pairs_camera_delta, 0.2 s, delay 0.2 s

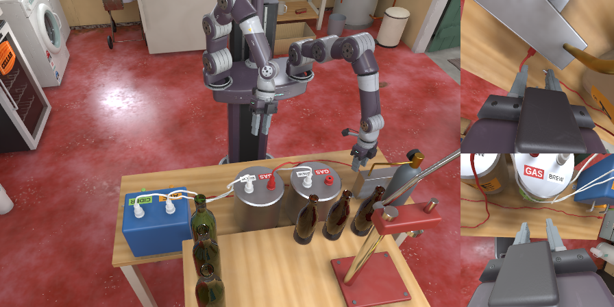R 111 -84 1210, -11 92 37, -86 10 -50, 36. L 531 49 1333, 6 72 69, -81 44 -38, 39. Base. Camera 1860, -1 -69 -72

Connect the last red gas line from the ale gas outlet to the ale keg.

R: position x=-59 y=+21 z=+32 rotation rx=+11.0 ry=-14.6 rz=-1.2 grip=+15 | L: position x=-22 y=-2 z=+0 rotation rx=+1.0 ry=-7.7 rz=-8.8 grip=+13 | base forward=+0 left=+0 turn_left=+0.0
